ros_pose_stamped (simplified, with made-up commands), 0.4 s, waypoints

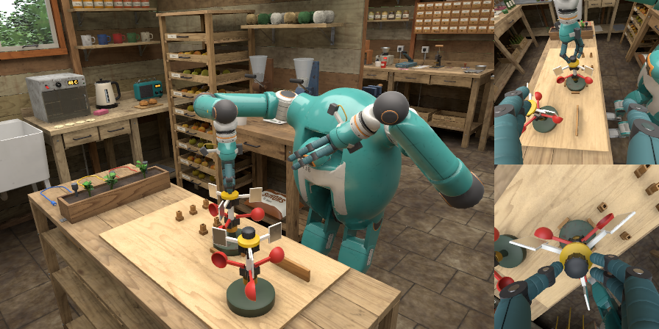R 466 -113 232, 1 2 -100, -66 -75 -2, 37, tips 0 -28 146, 12 26 146, -12 26 147. L 428 171 383, 7 -78 -62, -99 0 -11, 126, tips 0 75 145, 12 -74 147, -12 -74 147. Base. Camera 1182 685 715, -66 -66 -36, -70 72 -3
right_pose: {position: {x: 0.4655, y: -0.1127, z: 0.2324}, orientation: {x: -0.936, y: 0.352, z: -0.001, w: 0.009}}
right_gripper: {position: 0.0371}
right_thumb: {thumb_x: 0.0000, thumb_y: -0.0278, thumb_z: 0.1458}
right_index: {index_x: 0.0115, index_y: 0.0265, index_z: 0.1464}
right_middle: {middle_x: -0.0115, middle_y: 0.0265, middle_z: 0.1467}
left_pose: {position: {x: 0.4283, y: 0.1706, z: 0.3833}, orientation: {x: 0.621, y: -0.653, z: 0.340, w: 0.270}}
left_gripper: {position: 0.1261}
left_thumb: {thumb_x: 0.0000, thumb_y: 0.0751, thumb_z: 0.1454}
left_index: {index_x: 0.0115, index_y: -0.0741, index_z: 0.1465}
left_middle: {middle_x: -0.0115, middle_y: -0.0741, middle_z: 0.1465}
base: {forward: 0.0000, left: 0.0000, turn_left: 0.000}

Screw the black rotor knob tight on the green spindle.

right_pose: {position: {x: 0.4655, y: -0.1128, z: 0.2326}, orientation: {x: -0.935, y: 0.354, z: -0.002, w: 0.009}}
right_gripper: {position: 0.0121}
right_thumb: {thumb_x: 0.0000, thumb_y: -0.0148, thumb_z: 0.1458}
right_index: {index_x: 0.0115, index_y: 0.0144, index_z: 0.1464}
right_middle: {middle_x: -0.0115, middle_y: 0.0134, middle_z: 0.1468}
left_pose: {position: {x: 0.4281, y: 0.1703, z: 0.3839}, orientation: {x: 0.621, y: -0.653, z: 0.340, w: 0.269}}
base: {forward: 0.0002, left: 0.0000, turn_left: 0.000}
